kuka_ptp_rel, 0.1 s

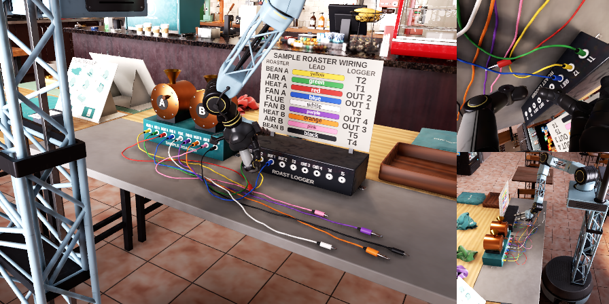R joints 46 88 27 119 12 -58 -88, 581 -152 86, 51 -21 -83, 79 49 37, 17, tips 0 -21 158, 30 125 157, 0 19 160, -30 125 157. Torso joints 826. Base. Camera -430 -820 586, 73 58 -36, 62 -78 3

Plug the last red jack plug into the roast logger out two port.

PTP_REL {A1 -0.72, A2 0.37, A3 1.53, A4 -0.44, A5 5.49, A6 -2.15, A7 1.50}
